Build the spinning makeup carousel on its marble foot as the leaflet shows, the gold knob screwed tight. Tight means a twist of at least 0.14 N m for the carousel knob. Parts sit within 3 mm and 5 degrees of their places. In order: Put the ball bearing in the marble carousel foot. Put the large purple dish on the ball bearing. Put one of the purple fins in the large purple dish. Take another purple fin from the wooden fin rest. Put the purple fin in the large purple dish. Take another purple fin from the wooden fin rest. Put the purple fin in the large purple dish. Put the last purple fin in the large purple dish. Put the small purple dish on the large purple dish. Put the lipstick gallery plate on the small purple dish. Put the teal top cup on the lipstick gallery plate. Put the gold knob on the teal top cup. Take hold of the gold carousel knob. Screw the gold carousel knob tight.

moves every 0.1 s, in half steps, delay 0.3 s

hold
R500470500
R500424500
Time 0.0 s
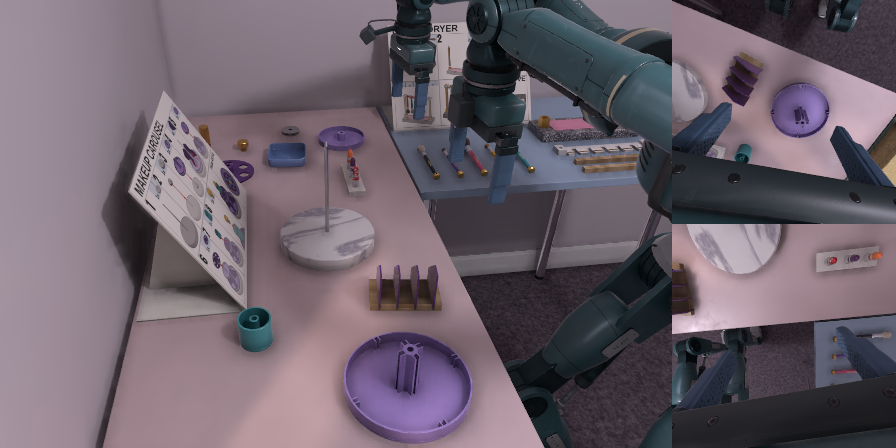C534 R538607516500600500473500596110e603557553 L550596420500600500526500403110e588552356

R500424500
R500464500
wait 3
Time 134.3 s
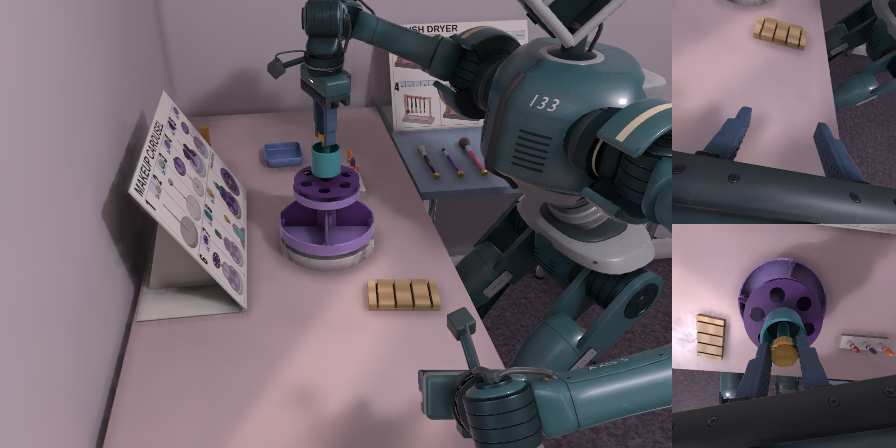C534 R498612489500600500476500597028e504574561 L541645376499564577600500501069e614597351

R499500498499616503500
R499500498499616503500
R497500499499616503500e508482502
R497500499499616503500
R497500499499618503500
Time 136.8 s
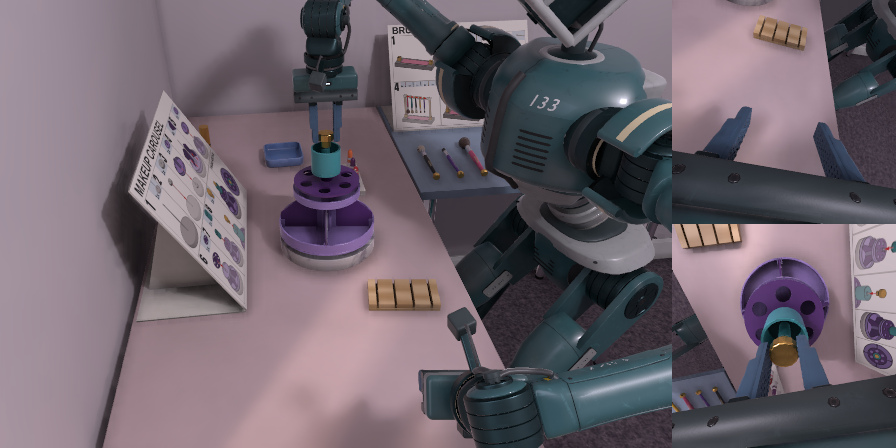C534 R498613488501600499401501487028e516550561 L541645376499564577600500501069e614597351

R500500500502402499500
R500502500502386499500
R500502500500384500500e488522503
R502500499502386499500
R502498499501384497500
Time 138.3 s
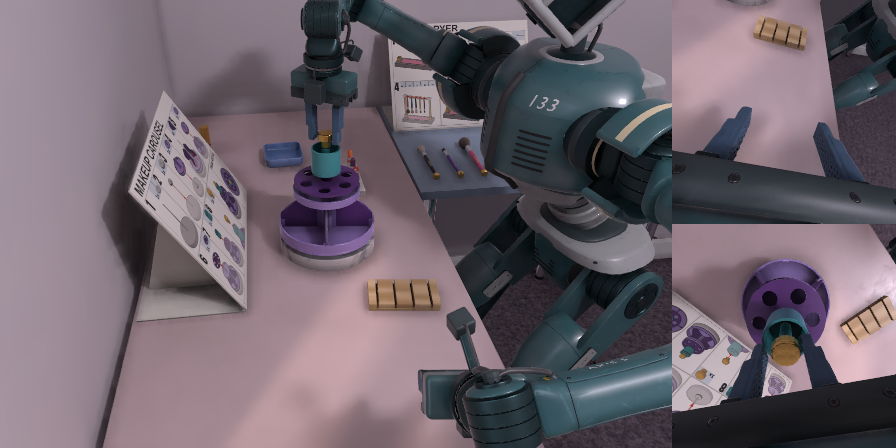C534 R497613489500600500597500477038e507566562 L541645376499564577600500501069e614597351

R501500497499386498500
R501500497499386498500
R500500500502384499500e493514497
R500500500502382499500
R500500500500386500500
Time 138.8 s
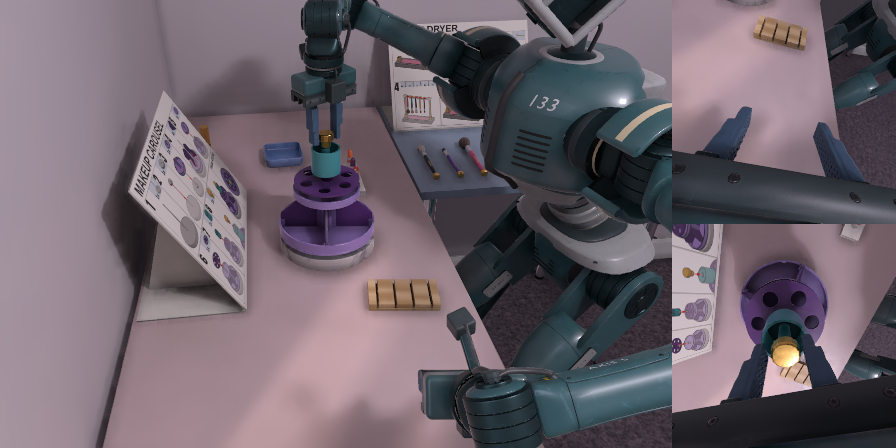C534 R497613488500600499565500576038e505572562 L541645376499564577600500501069e614597351

R500502500501384497500e496514501
R500502500501384497500
R500500500500386500500
R500500500500384500500
R500500500502392499500e497508495
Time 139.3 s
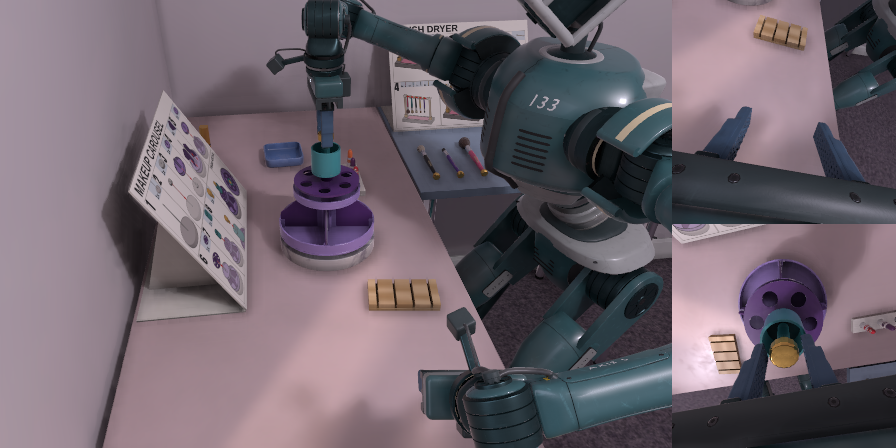C534 R497613489500600500461500592038e503576561 L541645376499564577600500501069e614597351

R500500500502434499500
R500500500500476500500
R500500500500496500500
hold
R502500499500504500491
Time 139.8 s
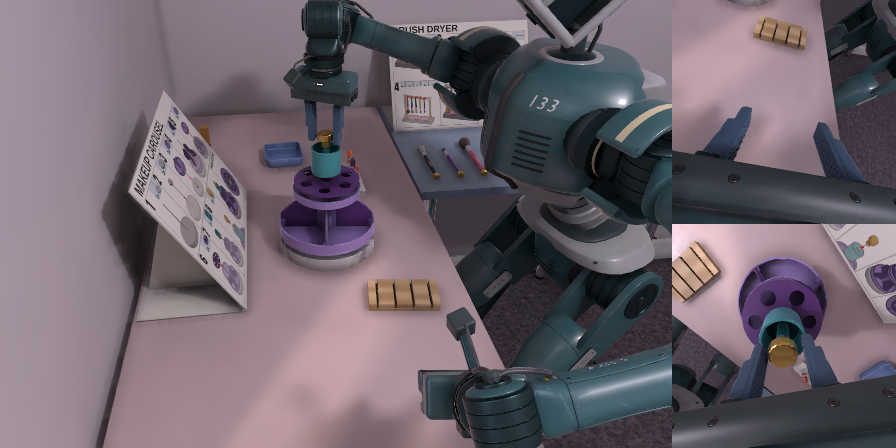C534 R497613489500600500405500531038e503578561 L541645376499564577600500501069e614597351

R500500500500512500500
R500500500500528500500
R498500501500564500491
R497500499499598503500
R497500499499614503500e506482505
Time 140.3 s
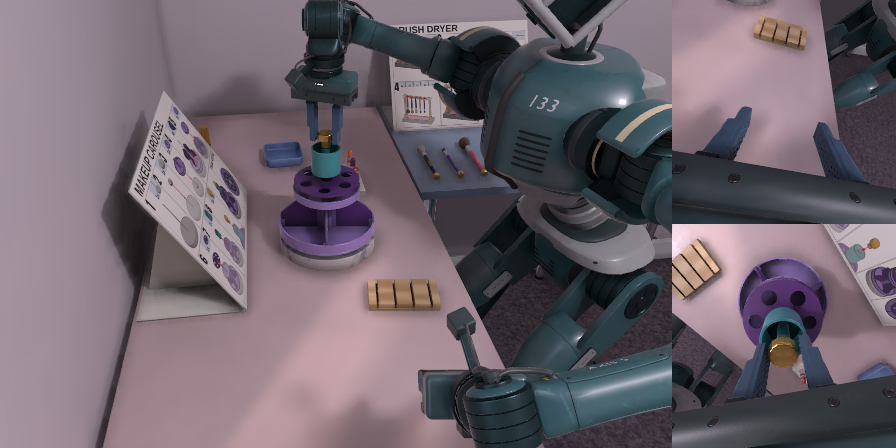C534 R498613489500600500407500537030e503578560 L541645376499564577600500501069e614597351

R497500499499618503500
R498500501499616503491
R498500501499616503500e508482504
R497500499501616502500
R497500499499618503500
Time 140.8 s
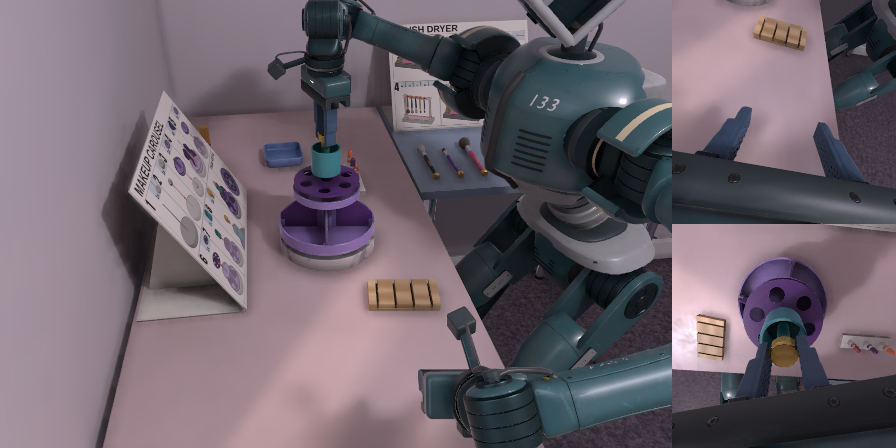C534 R498613489500600500477500597028e504574561 L541645376499564577600500501069e614597351

R497500499499616503500e507482503
R497500499499616503500
R497500499499616503500
R497500499499616503500e509480503
R497500499499616503500
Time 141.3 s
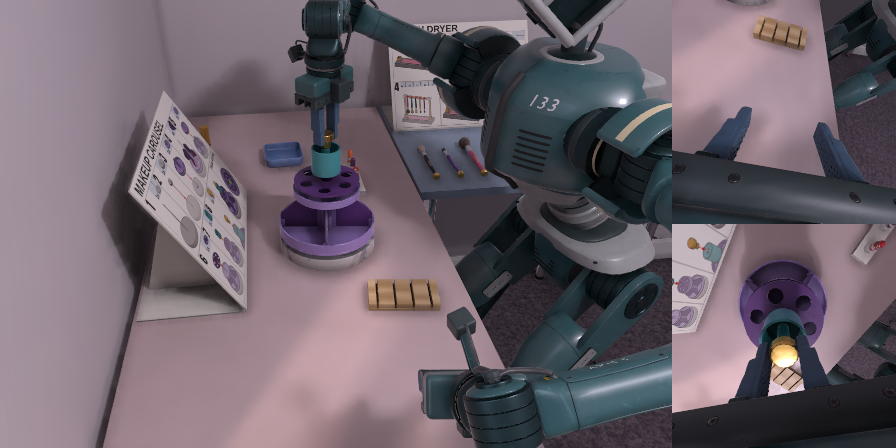C534 R498613489501600500576499565028e506570562 L541645376499564577600500501069e614597351

R497500499501616504500
R496500501501618504500e510480500
R496500501501616504500
R496500501501616504500
R496500501502618506500e512476499
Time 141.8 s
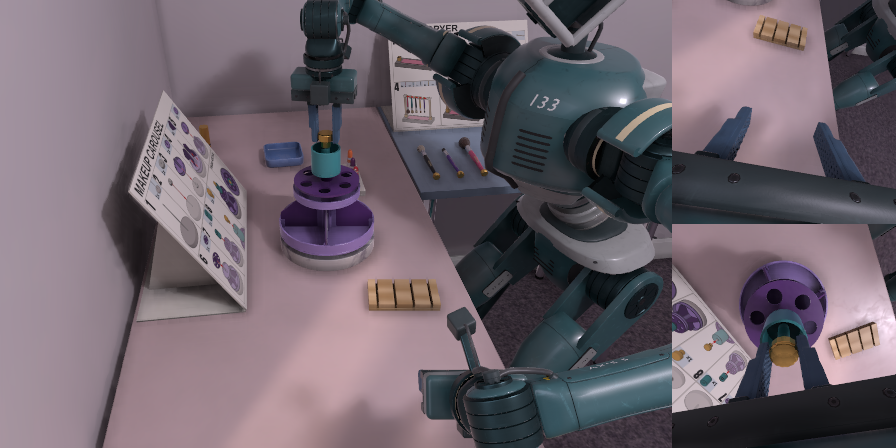C534 R498613489502600500592499461028e508565562 L541645376499564577600500501069e614597351

R496500501502616506500
R494500502502616503500
R494500502501616502500e514474495
R494500502502616503500
R494500502502616503500
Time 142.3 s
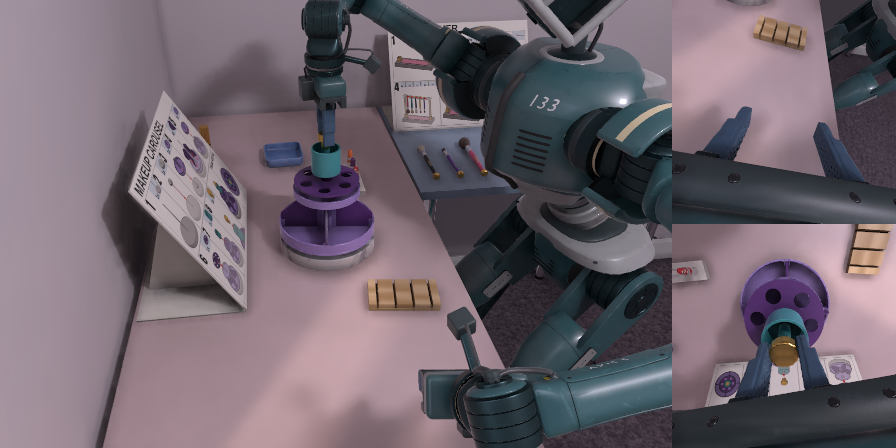C534 R498613488501600499507499400028e510560563 L541645376499564577600500501069e614597351

R494500502502618503500
R495500503501618502500e517470493
R495500503501606502500
R495500503501566502500
R495500503501526502500
